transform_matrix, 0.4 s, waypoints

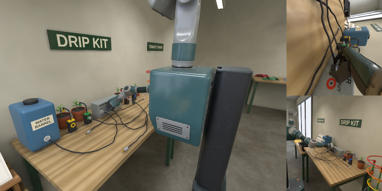R 671 -282 45, 66 5 -75, -8 100 -1, 0, tips 21 37 104, 19 57 106, 6 44 68, -10 41 60, -22 40 55. Base. Camera -75 457 513, 48 -82 -31, -86 -51 2
matrix: -0.744 -0.085 0.662 0.671 -0.068 0.996 0.051 -0.282 -0.664 -0.007 -0.747 0.045; gripper: 0.000; thumb: 0.021 0.037 0.104; index: 0.019 0.057 0.106; middle: 0.006 0.044 0.068; ring: -0.010 0.041 0.060; little: -0.022 0.040 0.055
base: 0.000 0.000 0.000

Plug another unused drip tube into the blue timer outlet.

matrix: -0.734 -0.077 0.675 0.687 -0.072 0.997 0.036 -0.283 -0.675 -0.022 -0.737 0.050; thumb: 0.018 0.041 0.103; index: 0.020 0.051 0.105; middle: 0.006 0.044 0.064; ring: -0.010 0.042 0.057; little: -0.021 0.041 0.051
